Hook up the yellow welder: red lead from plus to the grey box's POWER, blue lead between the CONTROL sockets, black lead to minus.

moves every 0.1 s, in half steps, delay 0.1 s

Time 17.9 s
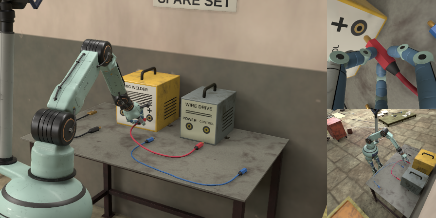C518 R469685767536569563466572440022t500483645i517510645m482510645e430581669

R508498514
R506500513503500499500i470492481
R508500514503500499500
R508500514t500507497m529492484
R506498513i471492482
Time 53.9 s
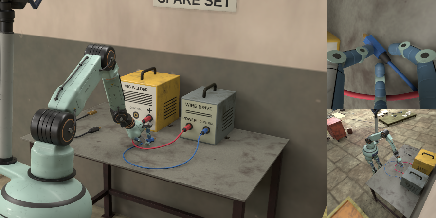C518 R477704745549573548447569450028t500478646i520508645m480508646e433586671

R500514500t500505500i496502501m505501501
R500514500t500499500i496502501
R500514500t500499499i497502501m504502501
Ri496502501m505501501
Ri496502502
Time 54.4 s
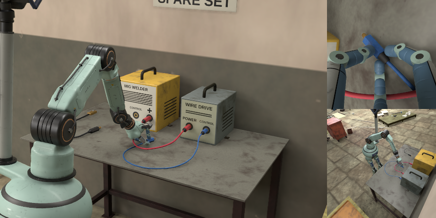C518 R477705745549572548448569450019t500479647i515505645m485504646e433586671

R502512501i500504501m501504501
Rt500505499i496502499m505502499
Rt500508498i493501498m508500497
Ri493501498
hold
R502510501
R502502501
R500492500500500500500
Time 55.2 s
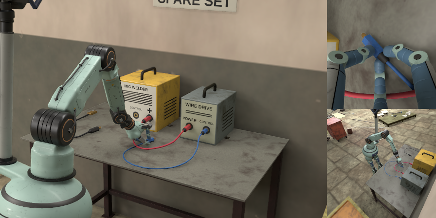C518 R477705745549572548448569450016t500479647i514504645m487504646e433586671

R497474501503500499500m508499497
R493452501505500499500t500506497i491497496m509497495
R487434499505498499500t500507497i490496495m511496495
R478424502505496499500t500507497i489495495m512495494
R466418508504492498500t500507497i488495494m513494494
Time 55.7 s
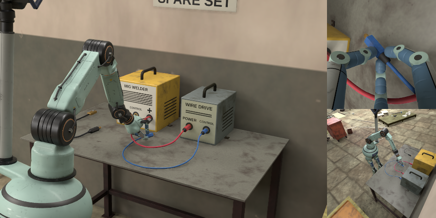C518 R476695745550570551449571452014t500483645i514506646m488505646e431579667

R453416517502486497500t500508497i487494494m514494493
R441428531502482497500t500508496i486494492m514493492
R433448545499480497500
R432478563498480499500
R439504576498480499500t500507497
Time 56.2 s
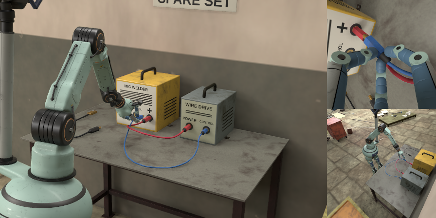C518 R460674753543568559459573446013t500485645i514506646m488506646e421568661

R451530582496482500500i485494492
R467546582497484501500
R483550573500490500500
R499542562504494498500
R508528551505498499500
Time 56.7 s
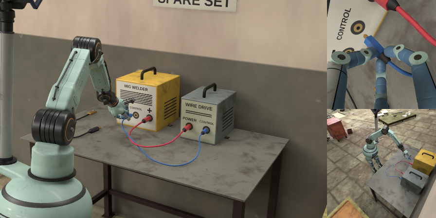C518 R450683773536569563466572439013t500484645i514505646m488505646e420580671

R511516536505500499500
R508508518t500508496
R504502505i485495492
R502498501502500501500
Ri485495493
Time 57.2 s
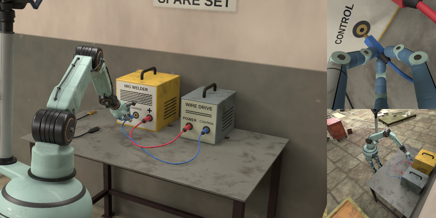C518 R451687781536567565468574441013t500484645i514506646m488505646e420588676

hold
hold
R504502505497502501500
R507502511494500503500
R506502513
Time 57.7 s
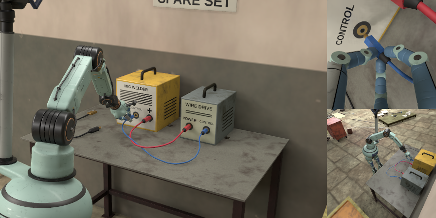C518 R452687781536567565467574441013t500484645i513506646m488505646e420588676

R506500513496500502500
R506500513
R505500512
R506500510
R506498510
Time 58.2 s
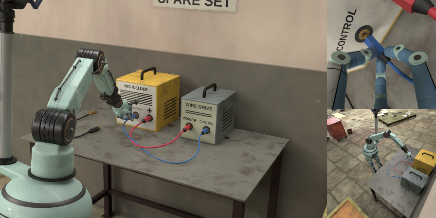C518 R454688785534570562466571438013t500485645i513506646m488505646e421592678

Rt500507497
R502502504
hold
hold
hold
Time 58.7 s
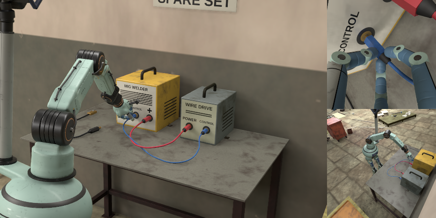C518 R454687786534570562466571439013t500485645i513506646m488506646e422592678

R504500509t500508496i484493491m516492491
R508500514i483493490m517492490
R509502517
R511502518i483492490
R511500520m516490490
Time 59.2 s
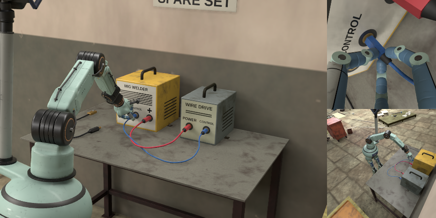C518 R455687788534571562466571438012t500487644i513508646m488507646e422594678

R510502522
R514502524t500506497i484489491
R515504527
R515506527
hold
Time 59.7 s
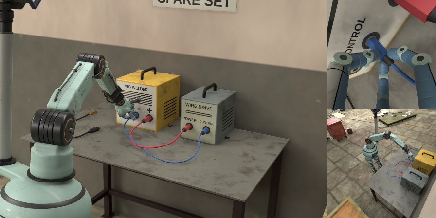C518 R456687789534571562466570438013t500490642i513512646m489511646e422596679

hold
R503506506
R496506491
R494508490m516488491
R493504492t500507497i484492491m516491491
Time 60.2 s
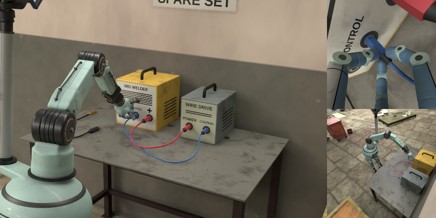C518 R455687788534570562466571438012t500487644i513506646m488506646e422593678

R497502494i484494492m516494492
hold
hold
hold
R498502499t500505498i492498496m508497496
R499502502t500500499i500500499m500500499
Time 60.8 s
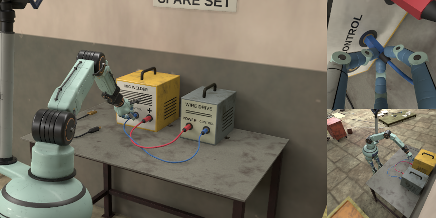C518 R455687787534570563466571439011t500486644i513505646m488505646e422593678

Rt500497500i502501500m498501500
Rt500495500i503502500m496502500
Rt500489501i509506500m489507500
Rt500486502i509507500m490507500
Rt500492502i506505500m493506500
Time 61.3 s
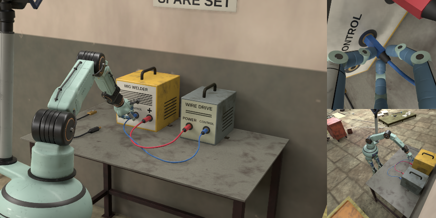C518 R455687787534570562466571439021t500481644i517508646m484507646e422594678

Rt500498501
R501498498t500495501i506504500m494504500
R497490494i505504500
R491478488m495503500
R479466481499500502500
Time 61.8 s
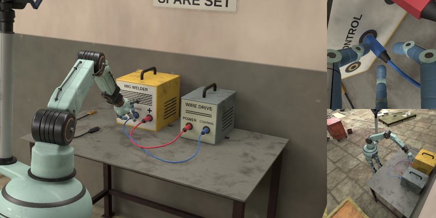C518 R455687787534570563466571439045t500469647i527515646m474515646e422593678

R464458477496500502500t500499500
R440466475495502504500
R420480480494506506500
R408498487493508505500
R405510492491506504500
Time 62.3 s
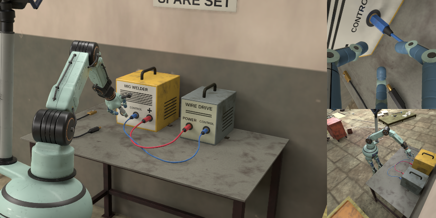C518 R442678781533573560463568437050t500467647i528516646m472516646e416582673

R408522496493506505500
R410528497492506507500
R413534499490506506500
R417540501491506504500
R433548501493508505500
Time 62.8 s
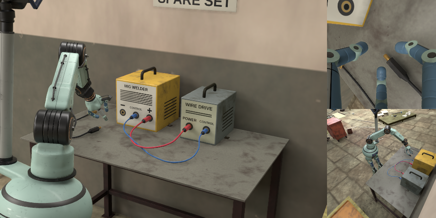C518 R417684780533579552455561435050t500467647i528516646m471516646e403585676

R452552500493508505500
R474546501495504501500
R488534500496502500500
R497518501
hold
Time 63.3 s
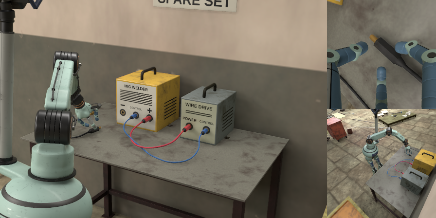C518 R405697780534583545451556433050t500467647i528516646m471516646e396596681

hold
hold
hold
R500510500
R497520501
R499524502
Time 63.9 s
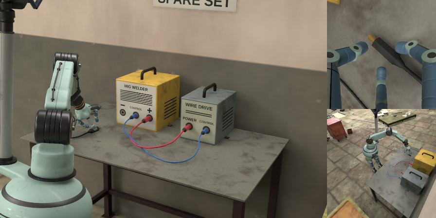C518 R405698780533583545450556433050t500467647i528516646m471516646e396596682

R499524502t500505500i496498500m504498500
R500522500
R500520500t500505500i496498500m504498500
R500516500t500505500i496498500m504499500
R500514500t500505500i496500501m504500501
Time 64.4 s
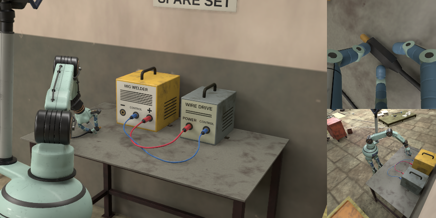C518 R405703780533583545450556434040t500472647i525513646m475512646e396600683

R502514501t500501500i496501501m504501501
R502514501i496501501m503501501
R502516501i496500501m504500501
R502518501i500503501m504500501
Rm504500501
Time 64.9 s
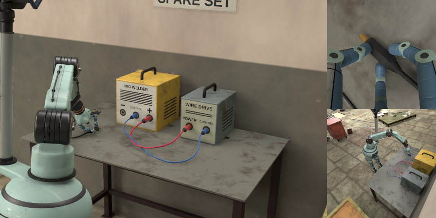C518 R405704780534582545451557434032t500473647i521509646m480509646e396601683

R502516501t500503499i498502500m501502500
Rt500506498i493500498m504501498
Rt500507498i492499498m505500498
Rm506500498
hold
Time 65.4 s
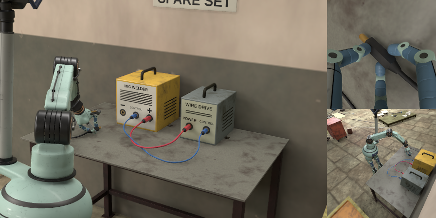C518 R405704780534582546451557434030t500472646i520508645m482508645e395601683

Rt500507498m505499498
R502508501499500502500
R502498501
R503482499500500500500
R504462500503500499500t500506498i492496497m507497497
R512444502504498500500t500504499i490495496m509496496
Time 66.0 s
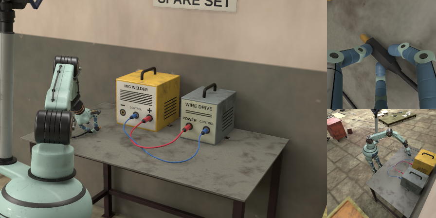C518 R405703780534582546451557434028t500476646i519509646m482509646e396599683

R526438503505494499500i489494495m511495495
R549446507506490497500t500505499i488494495m512495495
R571460513508488493500t500506498i487494494m513495494
R581480519507488492500t500507497i486495494m514495494
R582492526507490492500t500508497i485494493m515494493
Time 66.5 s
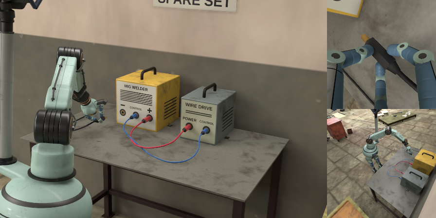C518 R415689782533578553457563435026t500477646i519508646m482508645e402589679

R570498531508492493500i484494492m516494492
R554500535508492493500t500508496i483493491m517493491
R537500532507496495500t500509496i481493491m518493491
R520500525505500499500t500510496i481492490m519492490
R508500514504502500500t500510496i480492489m520492489
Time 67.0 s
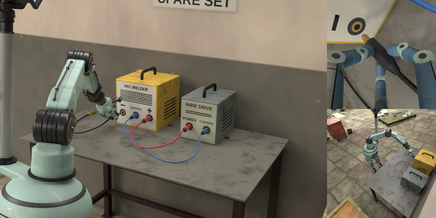C518 R432687791534572561466569436024t500479645i518508645m482508645e410594680

hold
R502500501i479492489m521492489
hold
hold
R501500505i479493489m521493489
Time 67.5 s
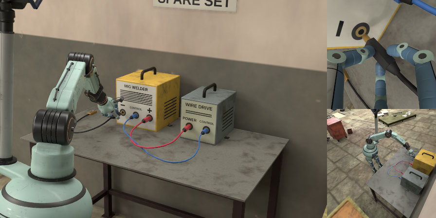C518 R433687793534571562465571438024t500479645i518508645m483508645e411596681

R504502509499500502500t500509496
R506502510
R506500510499500502500
R506500510
R506500510i479494489
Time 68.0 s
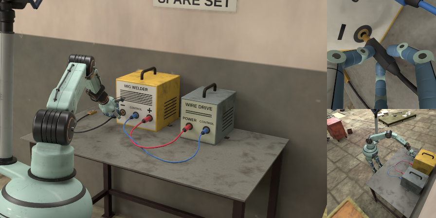C518 R435688795533572561465570438024t500479645i518508645m483508645e411598682

R507498511
R506500510i478494489
R503500506t500508497m522493489
hold
Rm522494489
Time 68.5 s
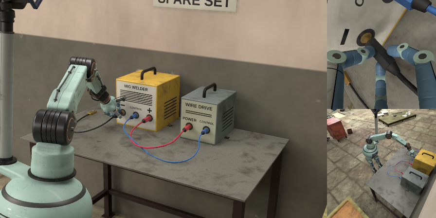C518 R436688797533572561465570438023t500480645i518508645m483508645e412601683

Rm522493488
Rt500510496i475491486m526491485
R503500506501500498500t500518491i467487477m534486476
R506500513504500498500t500519490i466486476m535486475
R509502517i465486475m535485474
R511502518t500517491
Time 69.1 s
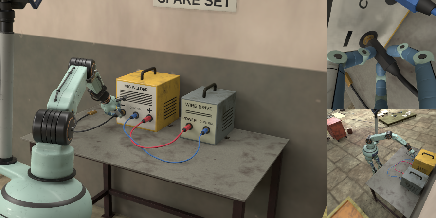C518 R437687799534570562465571439021t500482644i517509645m483509645e412602683

R511502518501500498500
R511502518503500499500t500515492
R511502520503500499500
R512502523t500514493i467485477m534484475
R512504523503500499500t500517490i469481478m530481478
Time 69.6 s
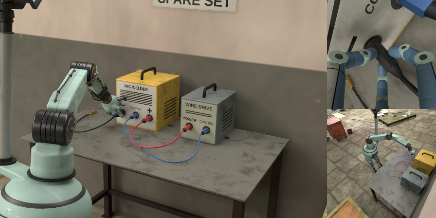C518 R438687801535569563466572439021t500485643i517512645m484512645e412606684

R511504520
Rt500515491
Rt500514491
R511506518
R504506505
R497506494
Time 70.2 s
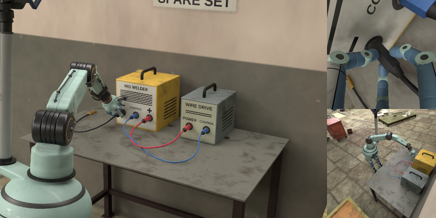C518 R438687802535569563466572440021t500487641i518513645m484513645e412607685

R497504494
R498502492t500516491
Ri469484478m530484478
hold
hold
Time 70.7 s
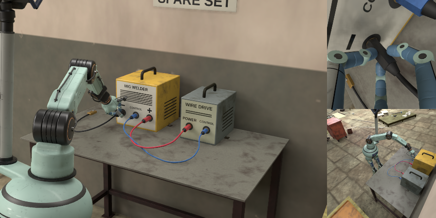C518 R438687800535568564466573441020t500484642i518508645m483508645e412603684

R499502497t500510495i483492491m517492491
Rt500501500i499500500m501500500
R498502499t500498500i502501500m498501500
R500502500t500496500i503502500m497502500
Rt500496500
Rm498501500
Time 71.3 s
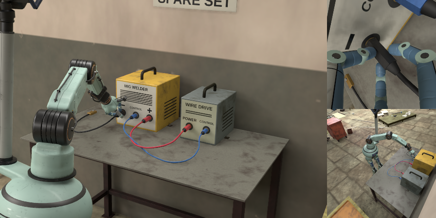C518 R438688800535568564466573440026t500481643i521510645m481509645e412604684

hold
Rt500498501i502502500m497502500
R498498499t500491503i506505501m493505501
R497490494t500485503i510508501m489508501
R494478487497500501500i509507501
R489464480t500492501
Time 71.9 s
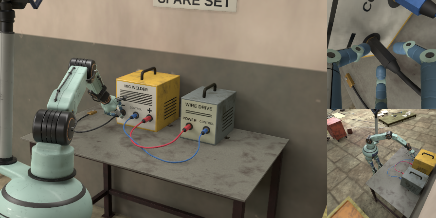C518 R437686799535569564466573440047t500469646i528515646m472515646e412602683

R484450472495500501500t500496500m497502500
R480438463490500501500
R475428456488502505500t500499500
R472428452487502506500
R473430450487500506500
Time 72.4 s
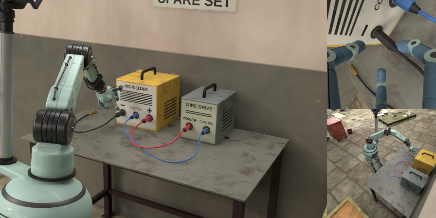C518 R431669788533575558464567435058t500463646i532518646m468518646e410583675

R476436454487500506500
R481446461486500508500
R484460472489500507500
R488472481492500507500
R494484490
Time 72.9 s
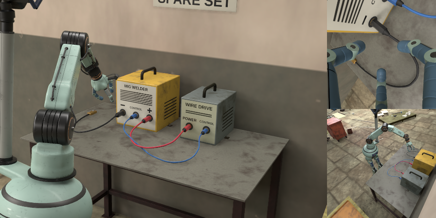C518 R426657779528581551460558429058t500463646i532518646m468518646e409573668

hold
hold
hold
hold
hold
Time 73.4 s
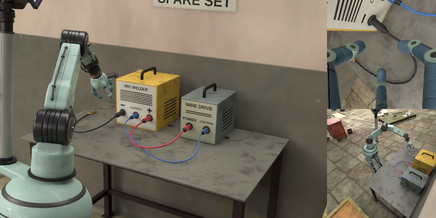C518 R425655778527582550460557428058t500463646i532518646m468518646e409571667

hold
hold
hold
hold
hold
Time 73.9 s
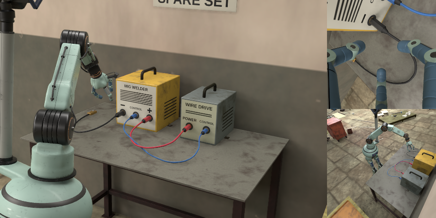C518 R425655778527582550460557428058t500463646i532518646m468518646e409571667

done
